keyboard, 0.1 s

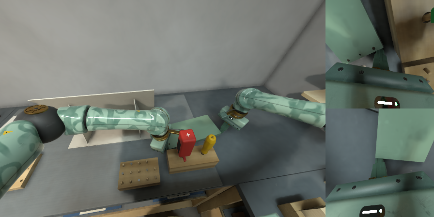R 303 501 343, -15 99 -5, -60 -6 80, 0. L 12 503 254, 16 99 6, -37 11 -92, 0. Base. Head -9 45. Camera 527, 0 71 71, 100 0 0

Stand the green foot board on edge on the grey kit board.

R> r2 L> r1
